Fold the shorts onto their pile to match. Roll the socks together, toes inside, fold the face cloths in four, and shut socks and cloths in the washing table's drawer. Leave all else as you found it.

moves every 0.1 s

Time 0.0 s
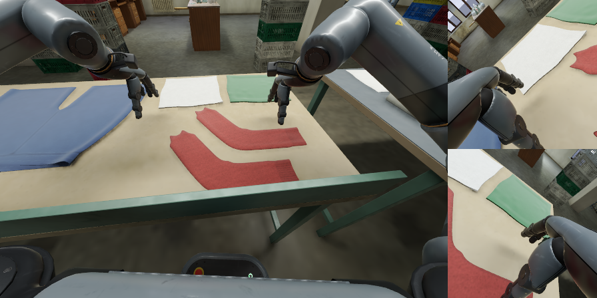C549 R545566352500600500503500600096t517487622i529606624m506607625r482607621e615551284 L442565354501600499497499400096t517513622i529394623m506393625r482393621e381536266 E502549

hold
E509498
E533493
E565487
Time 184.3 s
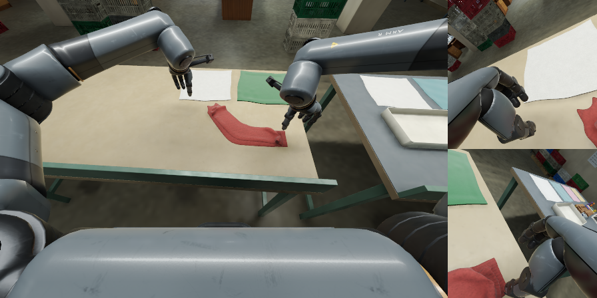C558 R566600343500600500586500552070t517504623i527590625m506590624r484590621e609513284 L464597382500600501540501408035t517479623i526427625m506427625r485427621e407544302 E500558

R493489499500489500500 L458485481500503500500
R493489499500488500500 L460484482499503500500
R494489500500488500500 L464484483499504500500
R494489501500487500500 L468485484499505500500
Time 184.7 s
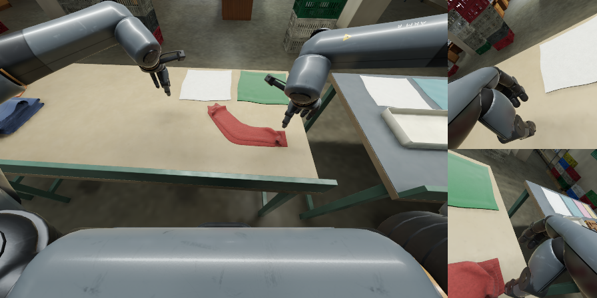C558 R563595343500600500575500566070t517504623i527590625m506590624r484590621e611512280 L447590374500600501534501406035t517479623i526427625m506427625r485427621e393539289 E500558

R494488501500486500500 L471485484499506500500
R494488502499485500500 L472486484499506500500
R494489503499485501500 L473486484500506500500
R494490504500486501500 L474487484500506500500
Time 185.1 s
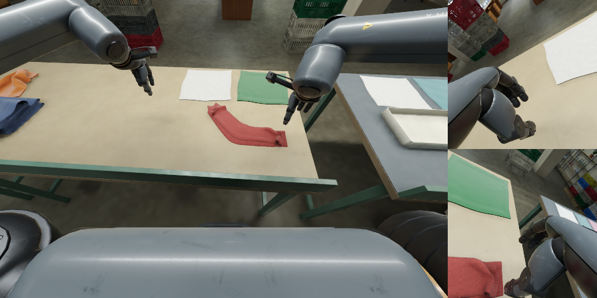C558 R561591344500600500560500580070t517504623i527590625m506590624r484590621e614512276 L436585368500600500526500403035t517479623i526427625m506427625r485427621e384535275 E500558

R495490504501486500500 L476488484500506500500
R495490505500487500500 L478489484499505500500
R495491505500487500500 L479489484499505500500
R495492505500488500500 L480490485500505500500
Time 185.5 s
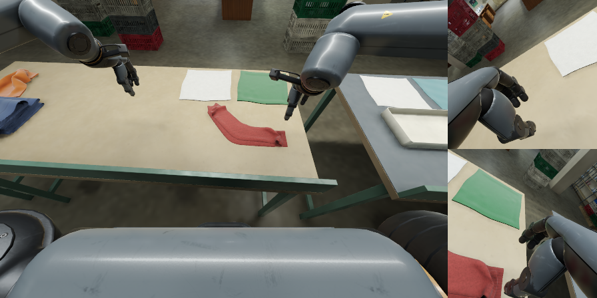C558 R558586346500600500540500592070t517504623i527590625m506590624r484590621e616512272 L425579360500600500517500401035t517479623i526427625m506427625r485427621e380530262 E500558

R495492505500488501500 L482491486500505500500
R495492505500489501500 L484491486500505500500
R496494505500490500500 L487493487499504500500
R498496503500494500500 L492496492499503500500
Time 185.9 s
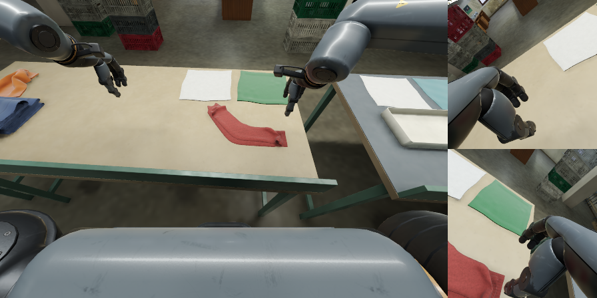C558 R556583349500600500525500597070t517504623i527590625m506590624r484590621e617513270 L419576355500600500510500401035t517479623i526427625m506427625r485427621e379526252 E500558

R500499501
hold
hold
R500500500
hold
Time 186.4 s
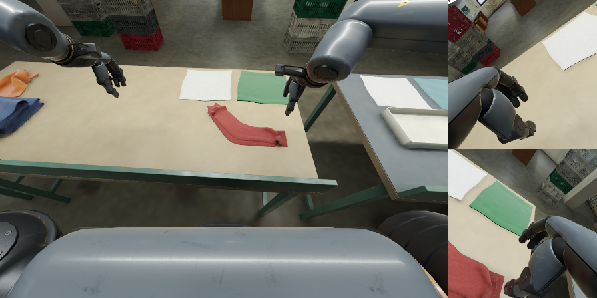C558 R556583349500600500525500597070t517504623i527590625m506590624r484590621e617513270 L418576354500600500509500400035t517479623i526427625m506427625r485427621e379525251 E500558

L506501503500499500500t500506500i501494500m500494499r499494500
L517505508500497500500t500511500i501489500m500488499r499488500
L526508513500496500500t500516500i501484500m500484500r499485500
L530509515500496500500t500517500i502483500m500483500r498483500
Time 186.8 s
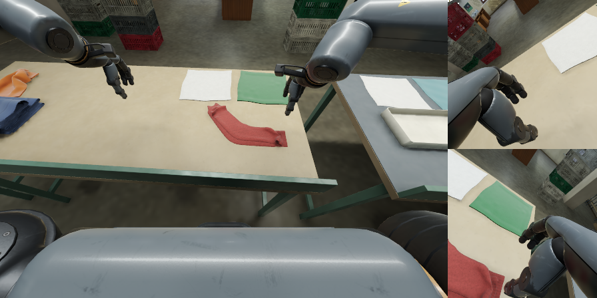C558 R556583349500600500525500597070t517504623i527590625m506590624r484590621e617513270 L425578357500600500513500401056t517489623i527417625m506416624r484416621e380528258 E500558

L532509515501495500500
L533511514501495500500m500494500
L533512514500495500500
L534514514500495500500
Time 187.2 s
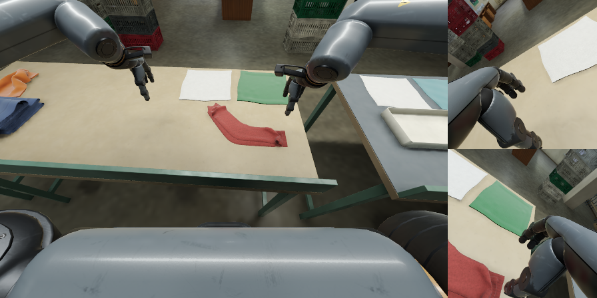C558 R556583349500600500525500597070t517504623i527590625m506590624r484590621e617513270 L439582364500600500521500402079t517501623i528405625m506405625r483405621e383534273 E500558

L535515514500495500500
L536516514500494500500
L536516514501494500500
L536517513501494500500
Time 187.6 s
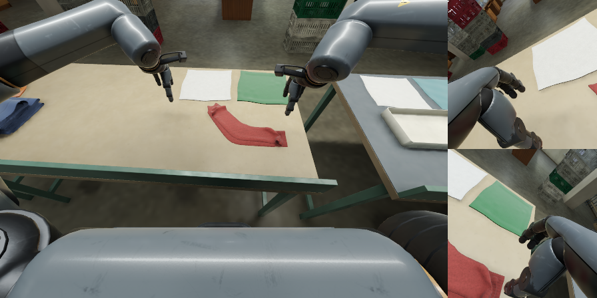C558 R556583349500600500525500597070t517504623i527590625m506590624r484590621e617513270 L455589370500600500529500404079t517501623i528405625m506405625r483405621e392540289 E500558

L535518513500494500500
L535519513500495501500
L534519512501495500500
L534518511501495500500
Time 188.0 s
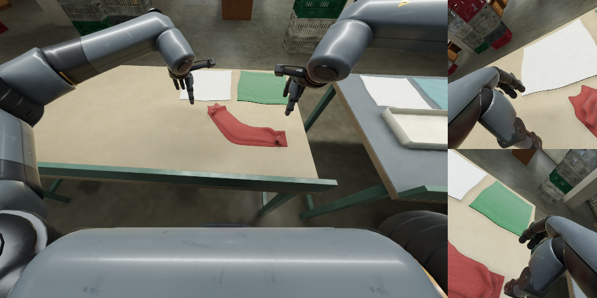C558 R556583349500600500525500597070t517504623i527590625m506590624r484590621e617513270 L470598376500600500537500407079t517501623i528405625m506405625r483405621e405545301 E500558

L532518510500495500500
L531519509500496500500
L530520508500496500500
L528520508500496499500
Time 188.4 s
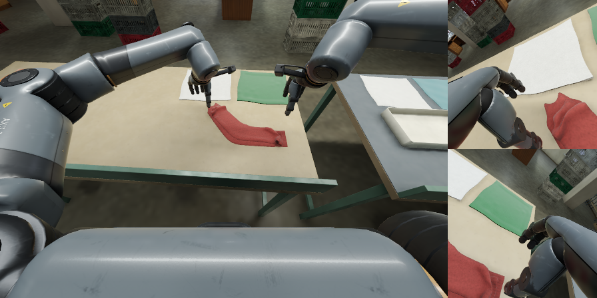C558 R556583349500600500525500597070t517504623i527590625m506590624r484590621e617513270 L484606380500600499544499410079t517501623i528405625m506405625r483405621e419549309 E500558

L526519507500497499500
L524519506500497500500
L517514504
L508506501
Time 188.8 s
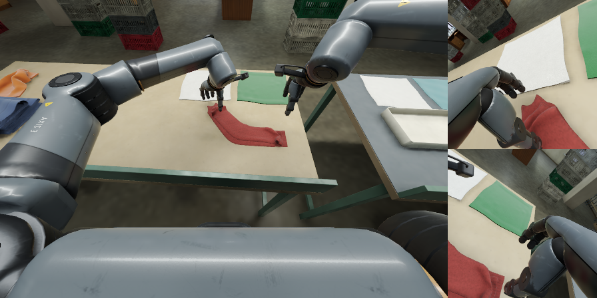C558 R556583349500600500525500597070t517504623i527590625m506590624r484590621e617513270 L494614383500600498548498412079t517501623i528405625m506405625r483405621e430553313 E500558

L501501500
hold
hold
hold
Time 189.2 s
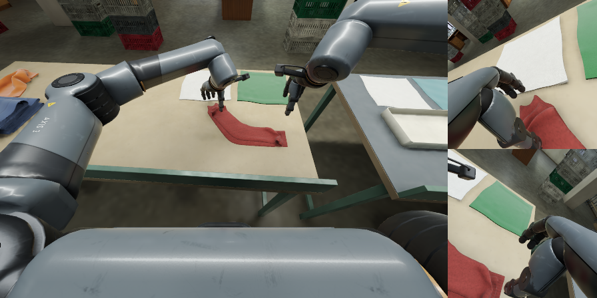C558 R556583349500600500525500597070t517504623i527590625m506590624r484590621e617513270 L494614383500600499548499412079t517501623i528405625m506405625r483405621e431553313 E500558

L501504500
L502508500
L502510500
L502510500
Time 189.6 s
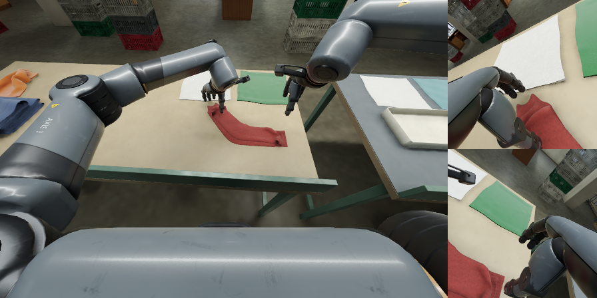C558 R556583349500600500525500597070t517504623i527590625m506590624r484590621e617513270 L495617383500600499548499412079t517501623i528405625m506405625r483405621e432555313 E500558

L502511499
L502511499
L502510500
L502508500
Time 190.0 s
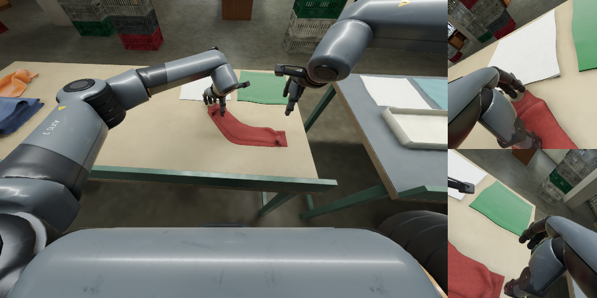C558 R556583349500600500525500597070t517504623i527590625m506590624r484590621e617513270 L496622383500600498548498412079t517501623i528405625m506405625r483405621e433557313 E500558

L501505500
hold
hold
hold
Lt500493500i499505500m500505500r500505500
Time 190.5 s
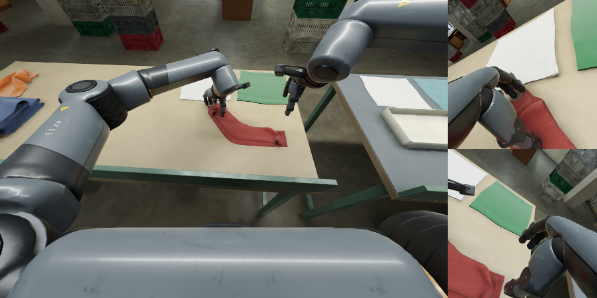C558 R556583349500600500525500597070t517504623i527590625m506590624r484590621e617513270 L496623383501600498548498412079t516501623i528405625m506405625r483405621e433557313 E500558

hold
Li499505500m500505500r501506500
Lt501493500i499505500m500505500r500505500
Lt501493501i499505500m500505500r500505500
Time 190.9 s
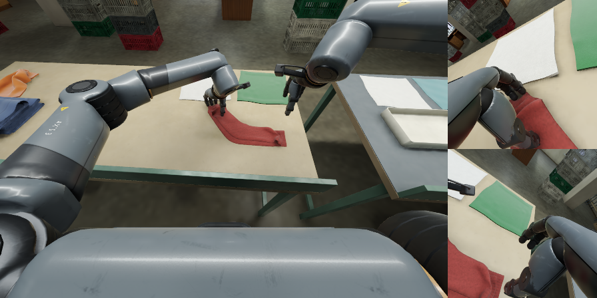C558 R556583349500600500525500597070t517504623i527590625m506590624r484590621e617513270 L496623383501600498548498412069t516497623i527411625m506411625r484411621e433557313 E500558

Lt501493501i499505500m500505500r500505500
Lt501493500i499505500m500505500r500505500
L499503500t500495500i499505500m500505500r500505500
Lt500495500i500505500m500505500r500505500
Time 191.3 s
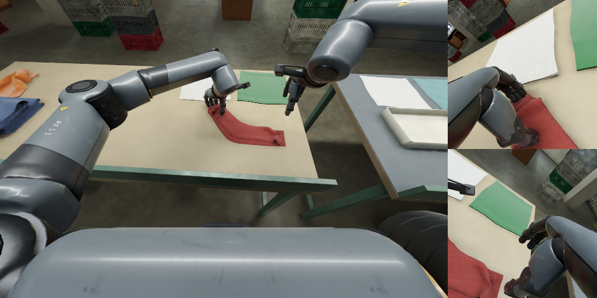C558 R556583349500600500525500597070t517504623i527590625m506590624r484590621e617513270 L496622383501600498548498412057t516492623i527418625m506418625r484418621e433557313 E500558

Lt500495500i500505500m500505500r500505500
Li500505500m500505500r500505500
Lt501494500i500505500m500505500r500505500
Lt501494500i500505500m500505500r500505500
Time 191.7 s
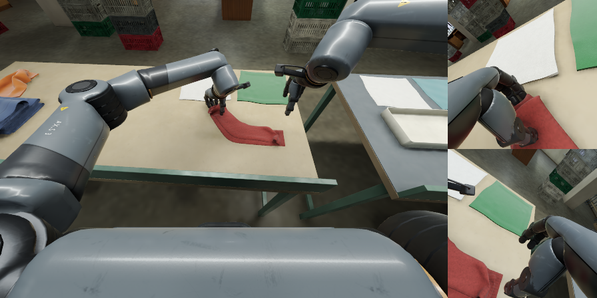C558 R556583349500600500525500597070t517504623i527590625m506590624r484590621e617513270 L496622383501600498548498412049t516489623i526423625m506424625r485424621e433557313 E500558

Li500505500m500505500r500505500
Lt500494500i500505500m500505500r500505500
Li500505500m500505500r500505500
Lt500494500i500505500m500505500r500505500
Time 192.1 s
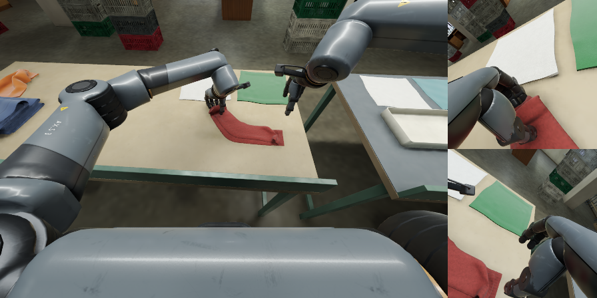C558 R556583349500600500525500597070t517504623i527590625m506590624r484590621e617513270 L496622383501600498548498412039t516486623i526429625m506430625r485430621e433557313 E500558

Lt501494500i500505500m500505500r500505500
Li500505500m500505500r500505500
Lt501494500i500505500m500505500r500505500
Lt501494500i500505500m500505500r500505500
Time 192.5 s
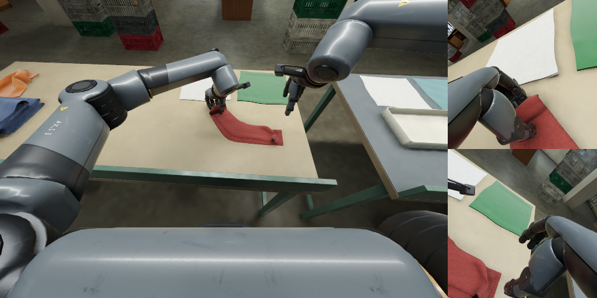C558 R556583349500600500525500597070t517504623i527590625m506590624r484590621e617513270 L496622383501600498548498412031t516483623i525435625m506435625r486436621e433557313 E500558

Lt501494500i500505500m500505500r500505500
Lt500494500i500505500m500505500r500505500
Lt500494500i500505500m500505500r500505500
Lt500494500i499505500m500505500r500505500
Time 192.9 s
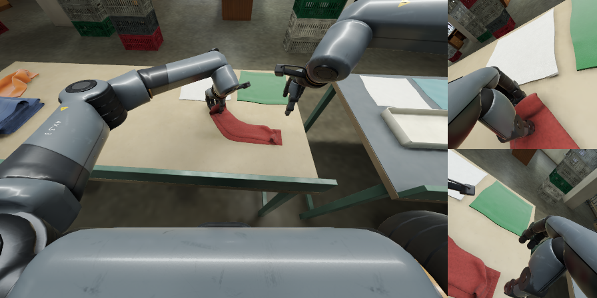C558 R556583349500600500525500597070t517504623i527590625m506590624r484590621e617513270 L496622383501600498548498412019t516477623i525441625m506442625r486442621e433557313 E500558

Lt501494500i499506500m500505500r500505500
Lt501493500i499506500m500506500r500505500
Lt501493500i499506500m500506500r500505500
Lt501493500i499507499m500506500r500505500
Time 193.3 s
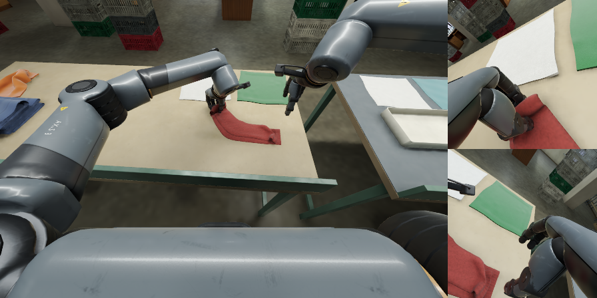C558 R556583349500600500525500597070t517504623i527590625m506590624r484590621e617513270 L496622383501600498548498412008t516473624i524447626m506449625r487448621e433557313 E500558

Lt501493500r500505500
Lt501490498i499507498m500503498
Lt503476493i499514495m500508496
Lt505464485i498521490m500511494
Lt506461483i498522489m500513493
Lt506462483
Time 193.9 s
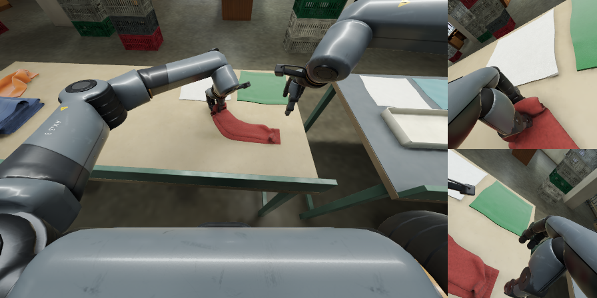C558 R556583349500600500525500597070t517504623i527590625m506590624r484590621e617513270 L496622383501600498548498412002t516469624i524451625m506451625r487452621e433557313 E500558

Li498522489
Lt506462483
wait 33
L499500501503500502500
L498496501507500504500
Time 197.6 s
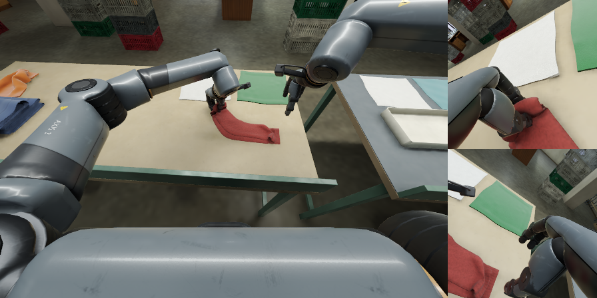C558 R556583349500600500525500597070t517504623i527590625m506590624r484590621e617513270 L496622383500600500548500412002t516469624i524451625m506450626r487452621e433557313 E500558

L499494501509500505500t506461482
L500491500510500505500
L501490499510500505500
L500492499510500505500
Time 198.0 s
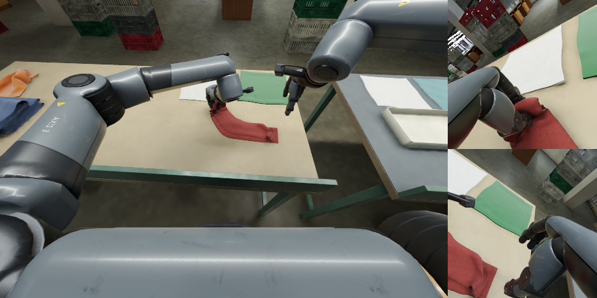C558 R556583349500600500525500597070t517504623i527590625m506590624r484590621e617513270 L496618384491598516547518414001t515468624i524450625m506450626r487452621e433554314 E500558

L501494499511500506500
L501497498511500506500e509490503
Re499498498 L502499497511500506500
L502499497511501506500e512486503
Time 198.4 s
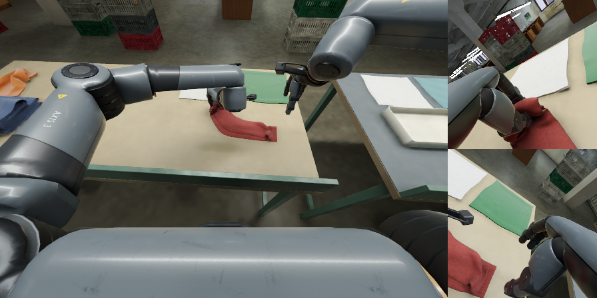C558 R556582349500600500525500597070t517504623i527590625m506590624r484590621e617512269 L496616383483593532544537418001t515468624i524450625m506450626r487452621e436550314 E500558

Re499497500 L503499495511502506500e514485503
L503500494511501506500e516489502
L504500493511501505500e518489502
L504501492510501505500e520488501
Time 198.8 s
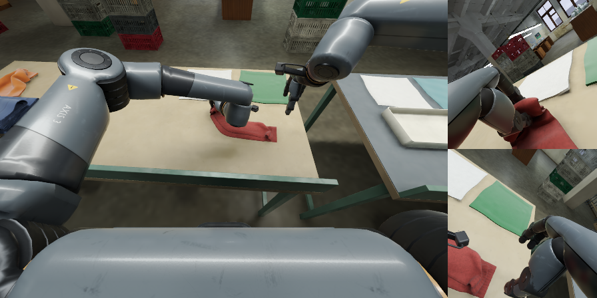C558 R556582349500600500525500597070t517504623i527590625m506590624r484590621e617512270 L497616381476584548539553425001t515468624i524450625m506450626r487452621e443544315 E500558

L505501492510501506500e522490500
L505501492509501506500e522494500
L504501492508501505500e519495499
L503501493508501504500e518497499
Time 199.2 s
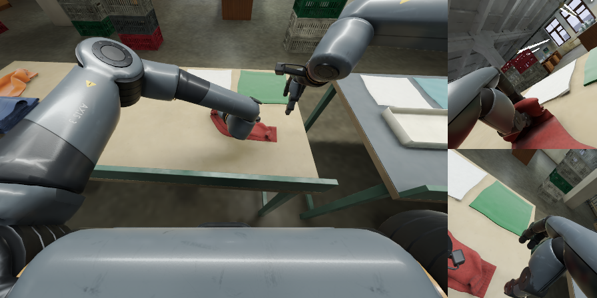C558 R556582349500600500525500597070t517504623i527590625m506590624r484590621e617512270 L498616378471575559533566432001t515468624i524450625m506450626r487452621e452541315 E500558

L502501495
L501500498
L500500500500500500500
hold
Lt506464484
L500500499t504474490i499512494m500506495r499494501
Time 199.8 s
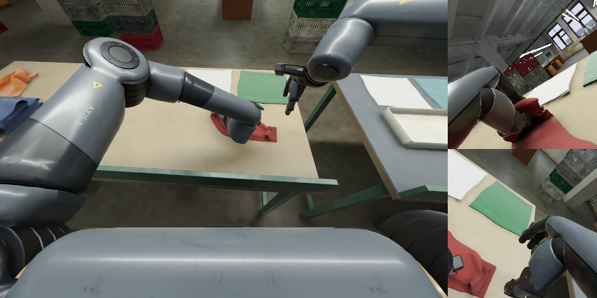C558 R556582349500600500525500597070t517504623i527590625m506590624r484590621e617512270 L499616377470573561532568434001t515468624i524450625m506450626r487452621e455541315 E500558

L501499498t502494497i501494499m500491498r499487501e505495499
L501498498t501509500i502481500m500482499r498479500e507493499
L502498498499499500500t501512501i502481500m500485499r499484500e507494499
L501499497t501515501i502483499m500486499r499492499e506495499
